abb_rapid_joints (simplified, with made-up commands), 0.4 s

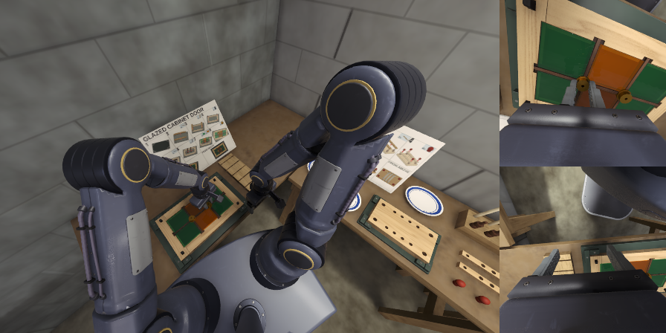R joints -33 16 -31 144 -28 26 12, 263 -199 134, 1 0 -100, -29 96 0, 91. L joints -37 59 -11 104 -18 28 77, 403 -7 37, 2 0 -100, -51 86 -1, 22. Torso joints 582. Base. Camera 38 -35 768, 52 -27 -81, -46 -89 0
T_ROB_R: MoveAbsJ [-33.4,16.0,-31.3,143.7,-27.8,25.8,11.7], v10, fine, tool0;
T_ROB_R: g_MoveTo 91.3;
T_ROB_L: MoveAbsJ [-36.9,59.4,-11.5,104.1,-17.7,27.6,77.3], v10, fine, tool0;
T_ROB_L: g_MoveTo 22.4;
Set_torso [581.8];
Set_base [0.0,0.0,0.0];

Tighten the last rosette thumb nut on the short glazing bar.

T_ROB_R: MoveAbsJ [-33.5,15.9,-31.3,143.8,-27.8,25.8,11.8], v10, fine, tool0;
T_ROB_L: MoveAbsJ [-27.8,59.0,0.1,104.1,-37.1,31.7,35.8], v150, fine, tool0;
T_ROB_L: g_MoveTo 13.2;
Set_base [-0.1,0.0,0.0];
